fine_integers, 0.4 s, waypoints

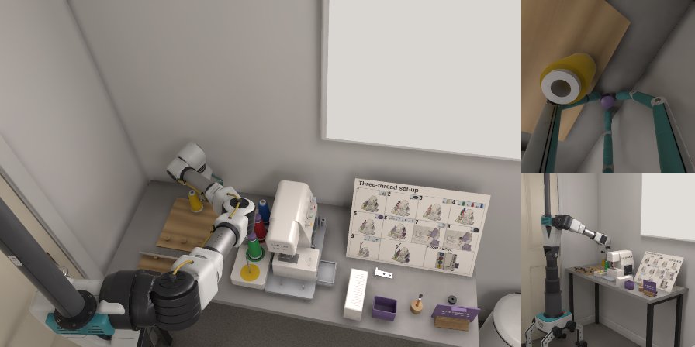R 718 -109 776, 17 -4 -98, 97 -17 18, 35, tips 0 -23 200, 21 12 199, -21 12 200. Base. Camera -418 -512 2281, 63 11 -77, 6 -99 -9
71835,-10890,77605,22971,19264,1621,3482,0,-2336,19976,2082,1201,19942,-2077,1208,19975,0,0,0

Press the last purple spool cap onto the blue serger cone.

71859,-10895,77529,23069,19167,1478,945,0,-1484,19982,1285,729,19862,-1320,733,19861,-5,59,1
